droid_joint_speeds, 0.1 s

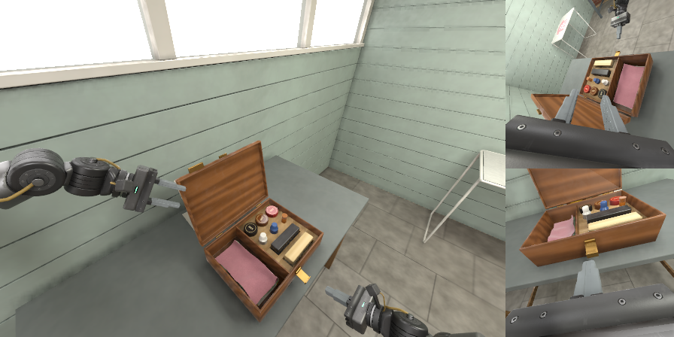R joints 43 59 -118 104 38 -1 51, 421 -259 106, 64 64 -42, 71 -70 0, 0. L joints 79 62 -74 111 -43 21 8, 538 215 431, 23 -82 -53, -54 35 -77, 40. Torso joints 902. Base. Head 0 35. Camera 138 0 814, 81 0 -58, 0 -100 0

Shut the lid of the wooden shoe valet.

[0.00, 0.00, 0.00, 0.00, 0.00, 0.00, 0.00, 1.00, -0.14, 0.06, 0.12, -0.06, 0.13, -0.04, 0.69, 0.63, 0.000, 0.000, 0.000, 0.00, 0.00, 0.00]
